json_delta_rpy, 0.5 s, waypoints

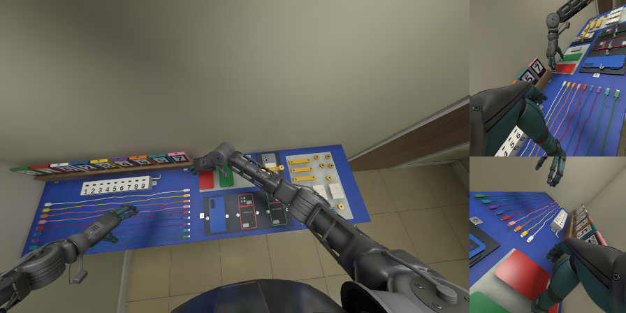R 458 109 49, 8 2 -100, 0 100 2, 87, tips 15 -4 124, 23 98 125, 6 98 125, -10 40 66. L 252 414 155, 0 0 -100, -82 57 0, 96, tips 15 12 123, 21 -106 124, 4 -106 125, -13 -107 122. Base. Head -9 69. Camera 215 -8 818, 36 -5 -93, -15 -99 0

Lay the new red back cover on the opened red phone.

{"right": {"position": {"x": 3.3, "y": -0.6, "z": -40.3}, "rotation": {"roll": -0.1, "pitch": -0.4, "yaw": -0.9}, "thumb": {"thumb_x": 0.2, "thumb_y": -0.3, "thumb_z": -0.1}, "index": {"index_x": -0.1, "index_y": -0.2, "index_z": -0.3}, "middle": {"middle_x": -0.1, "middle_y": 0.2, "middle_z": 0.0}, "ring": {"ring_x": 0.0, "ring_y": 0.0, "ring_z": 0.1}}, "left": {"position": {"x": -0.2, "y": -0.3, "z": 0.1}}, "base": {"forward": 0.0, "left": 0.1, "turn_left": 0.0}, "head": {"pan": -0.1, "tilt": 0.0}}
